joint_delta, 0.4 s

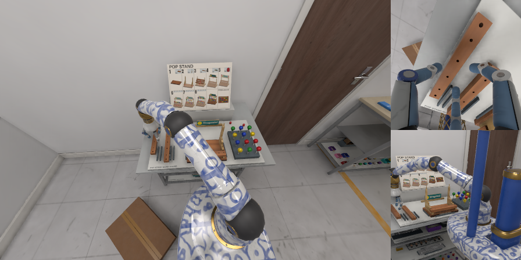R joints -35 60 5 55 -5 65 128, 553 372 58, 0 0 -100, 1 -100 0, 61, tips 0 -38 146, 32 19 146, -33 19 147. Torso joints 518. Base. Camera 17 146 738, 64 -4 -77, -7 -100 0

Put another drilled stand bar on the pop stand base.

R496514494514499466507499t500500500i499500500m501500500 B500500500
